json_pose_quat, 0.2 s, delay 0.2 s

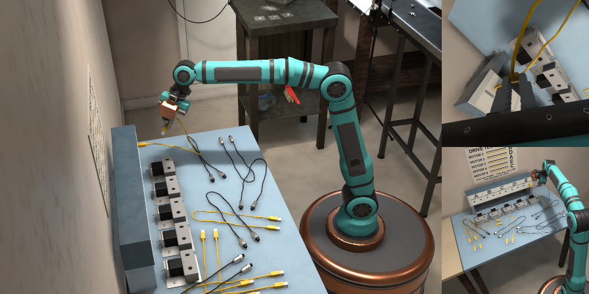R 811 -252 200, 42 5 -90, -79 51 -34, 14. Base. Camera 1071 1379 1283, -22 -77 -59, -95 31 -4
{"arm": {"position": [0.811, -0.252, 0.200], "rotation": [0.200, -0.485, 0.847, -0.088], "gripper": 0.014}, "base": [0.000, 0.000, 0.000]}

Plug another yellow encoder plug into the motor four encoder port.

{"arm": {"position": [0.806, -0.158, 0.197], "rotation": [-0.011, -0.595, 0.788, -0.160], "gripper": 0.000}}
